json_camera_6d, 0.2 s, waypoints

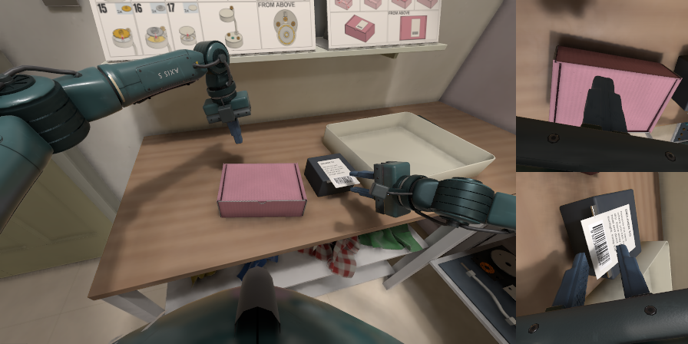R 259 26 504, -32 -10 94, -13 -98 -15, 32. L -57 -97 551, 21 71 67, 98 -17 -13, 0. Base. Head 0 43. Camera 467, 0 -73 -68
{"right": {"position": [0.259, 0.026, 0.504], "rotation": [-0.938, 0.173, -0.299, -0.134, -0.980, -0.147], "gripper": 0.032}, "left": {"position": [-0.057, -0.097, 0.551], "rotation": [-0.022, -0.685, 0.728, 0.978, -0.167, -0.127], "gripper": 0.000}, "base": [0.000, 0.000, 0.000], "head": [-0.002, 0.750]}

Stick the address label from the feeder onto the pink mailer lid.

{"right": {"position": [0.254, 0.024, 0.520], "rotation": [-0.939, 0.174, -0.298, -0.135, -0.980, -0.147], "gripper": 0.031}, "left": {"position": [-0.057, -0.097, 0.551], "rotation": [-0.022, -0.684, 0.729, 0.978, -0.166, -0.127], "gripper": 0.004}, "base": [0.000, 0.000, 0.000], "head": [-0.002, 0.750]}
